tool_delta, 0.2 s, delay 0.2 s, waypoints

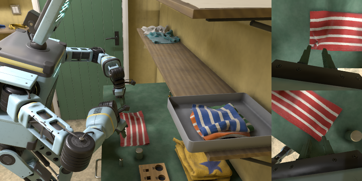R -75 725 888, 24 93 29, 78 -1 -62, 32. L -78 712 1159, 14 99 -1, -8 0 -100, 34. Base. Camera 1600, 0 47 88, 100 0 0

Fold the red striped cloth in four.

R503497495494502515500 L511504496501497498500 B500500500
